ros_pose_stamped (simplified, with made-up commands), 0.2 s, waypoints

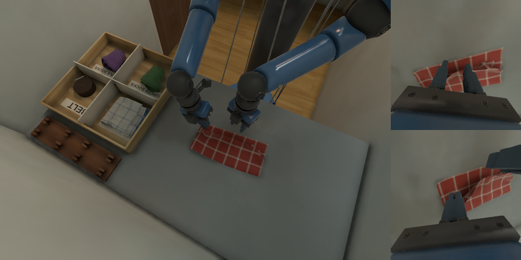R 409 -65 70, -5 35 -94, -10 93 35, 2. L 350 43 68, 5 4 -100, 30 95 5, 34. Base. Camera 664 74 731, -30 -22 -93, -50 86 -4
right_pose: {position: {x: 0.4090, y: -0.0648, z: 0.0701}, orientation: {x: 0.055, y: -0.982, z: -0.178, w: 0.014}}
right_gripper: {position: 0.0017}
left_pose: {position: {x: 0.3502, y: 0.0433, z: 0.0675}, orientation: {x: 0.151, y: 0.988, z: 0.022, w: 0.021}}
left_gripper: {position: 0.0345}
base: {forward: 0.0000, left: 0.0000, turn_left: 0.000}

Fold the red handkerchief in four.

right_pose: {position: {x: 0.4147, y: -0.0632, z: 0.0739}, orientation: {x: 0.056, y: -0.983, z: -0.176, w: 0.011}}
right_gripper: {position: 0.0000}
left_pose: {position: {x: 0.3514, y: 0.0441, z: 0.0740}, orientation: {x: 0.217, y: 0.975, z: 0.033, w: 0.028}}
left_gripper: {position: 0.0359}
base: {forward: 0.0000, left: 0.0001, turn_left: 0.000}
